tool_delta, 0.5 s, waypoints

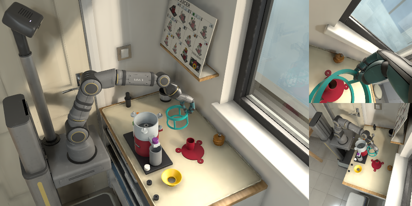R 154 930 1112, 9 100 -2, 99 -9 -14, 0, tips 11 33 104, 18 44 105, 2 46 105. Base. Camera 1177, 0 62 78, 100 0 0

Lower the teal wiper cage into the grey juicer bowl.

R498498458t510533481i498482490m502488493 B500500500
